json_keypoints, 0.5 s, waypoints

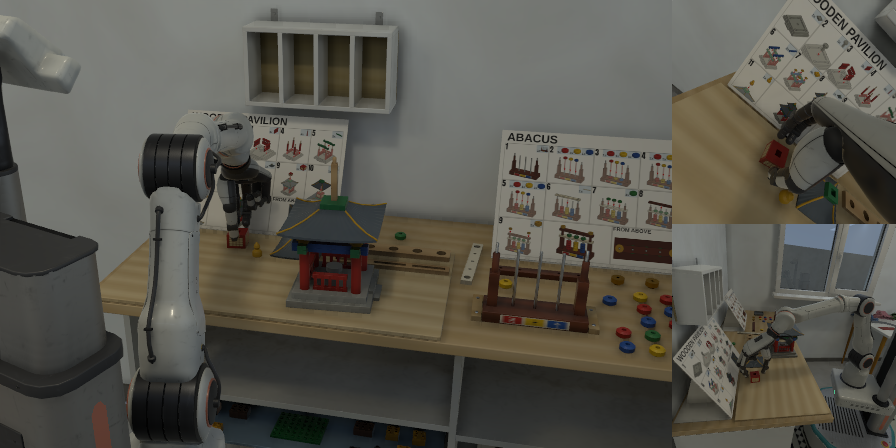R 644 323 59, 0 -1 -100, 90 44 -1, 58, tips 21 27 176, 33 106 179, 9 106 178, -14 57 94, -31 56 84. Base. Camera -636 -694 751, 79 46 -39, 51 -86 1
{"arm": {"points": [644.5, 323.3, 178.6, 609.1, 305.5, 58.8, 679.0, 339.6, 58.3], "thumb": [21.2, 27.0, 176.4], "index": [33.5, 106.1, 178.5], "middle": [8.9, 106.0, 178.0], "ring": [-14.4, 57.0, 93.9], "little": [-30.7, 55.7, 84.5]}, "base": [0.0, 0.0, 0.000]}

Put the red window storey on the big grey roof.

{"arm": {"points": [644.9, 323.1, 159.9, 615.3, 308.2, 40.0, 674.0, 336.7, 39.7], "thumb": [21.3, 33.3, 176.5], "index": [33.5, 99.1, 177.5], "middle": [8.8, 98.5, 178.0], "little": [-30.3, 55.8, 84.6]}}
